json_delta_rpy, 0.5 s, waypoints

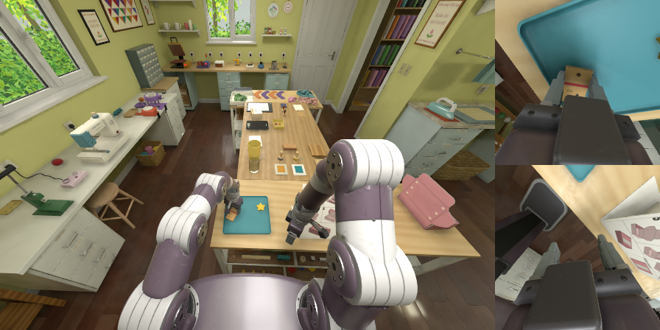R 320 -191 202, 0 0 -100, 83 -56 0, 75. L 528 77 20, -1 0 -100, -44 -90 0, 47. Base. Camera 25 -1 878, 72 0 -70, 0 -100 0

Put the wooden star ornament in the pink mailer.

{"right": {"position": {"x": -0.1, "y": 0.8, "z": 0.2}, "rotation": {"roll": 0.1, "pitch": -0.4, "yaw": 0.3}}, "left": {"position": {"x": 0.3, "y": -0.8, "z": 33.1}, "rotation": {"roll": -0.4, "pitch": 0.2, "yaw": 0.4}, "grip": 0.26}, "base": {"forward": 0.0, "left": 0.4, "turn_left": 0.0}}
